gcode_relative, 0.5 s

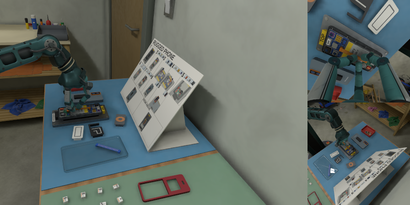R 468 15 47, -2 1 -100, -94 33 3, 12, tips 0 -13 151, 13 8 152, -13 7 152. Base. Camera 192 -693 498, 61 62 -49, 75 -66 9

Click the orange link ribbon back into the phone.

G91 G1 X0.0 Y0.2 Z7.8 A0.0 B0.0 C0.0 S14.2
M100 (thumb) 0.0 -1.9 1.1
